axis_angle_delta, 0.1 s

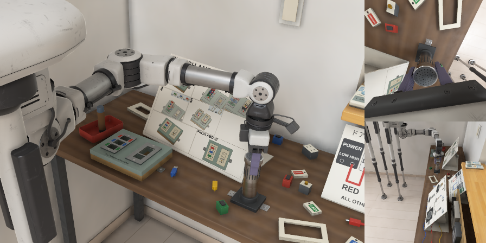R 692 -303 827, -1 1 -100, -89 -46 0, 49. Base. Camera -171 -617 1459, 74 46 -49, 54 -84 2

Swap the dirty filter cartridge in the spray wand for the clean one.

position: 0.0 0.1 0.2; rotation: -0.04 -0.08 -1.00 0.9; gripper: 7.2
base: 0.0 0.0 0.0
